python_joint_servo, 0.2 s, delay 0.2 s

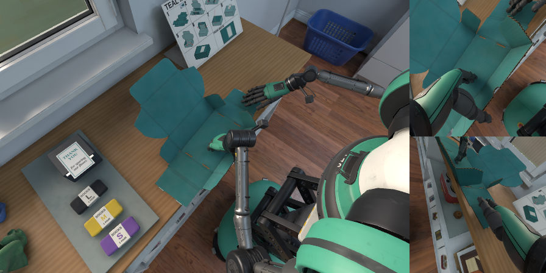R joints -20 48 5 112 72 -49 -41, 378 -292 779, 7 7 -100, 73 68 10, 29, tips 56 104 74, 27 143 97, 4 154 102, -17 144 97, -40 123 85. L joints 17 14 -42 115 11 -98 32, 359 18 815, -31 8 -95, -92 25 32, 96, tips 16 7 124, 21 -106 124, 4 -103 125, -13 -107 122, -28 -105 102. Torso joints 283. Base. Camera 248 317 1545, 27 -37 -89, -77 -64 3
right.servo_j([-0.345, 0.836, 0.091, 1.957, 1.264, -0.863, -0.723])
right.gripper.move(0.029)
right.move_thumb(0.056, 0.104, 0.074)
right.move_index(0.027, 0.143, 0.097)
right.move_middle(0.004, 0.154, 0.102)
right.move_ring(-0.017, 0.144, 0.097)
right.move_little(-0.040, 0.123, 0.085)
left.servo_j([0.303, 0.245, -0.738, 2.005, 0.184, -1.707, 0.552])
left.gripper.move(0.096)
left.move_thumb(0.016, 0.007, 0.124)
left.move_index(0.021, -0.106, 0.124)
left.move_middle(0.004, -0.103, 0.125)
left.move_ring(-0.013, -0.107, 0.122)
left.move_little(-0.028, -0.105, 0.102)
torso.move(0.283)
base.move(0.000, 0.000, 0.000)

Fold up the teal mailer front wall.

right.servo_j([-0.051, 0.794, -0.095, 1.852, 0.983, -0.963, -0.377])
right.move_thumb(0.055, 0.104, 0.074)
right.move_middle(0.004, 0.153, 0.102)
right.move_ring(-0.018, 0.145, 0.097)
right.move_little(-0.040, 0.122, 0.086)
left.servo_j([0.317, 0.237, -0.732, 1.957, 0.206, -1.708, 0.548])
left.move_thumb(0.015, 0.012, 0.123)
left.move_index(0.021, -0.105, 0.124)
left.move_middle(0.003, -0.131, 0.117)
left.move_ring(-0.012, -0.107, 0.122)
